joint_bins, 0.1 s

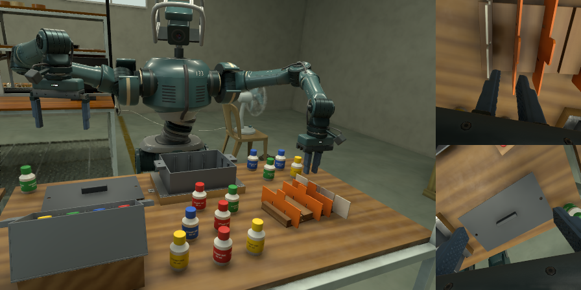R joints 144 74 -128 104 -74 102 -137, 388 -412 274, 0 -1 -100, -29 -96 1, 110. L joints 109 44 -124 77 -71 74 24, 543 322 125, -1 0 -100, -4 -100 0, 22. Torso joints 410. Base. Camera 1243 -318 492, -87 37 -32, 37 93 6

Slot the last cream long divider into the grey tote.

128 128 128 128 128 128 128 255 125 127 129 117 131 129 128 51 128 128 128 128
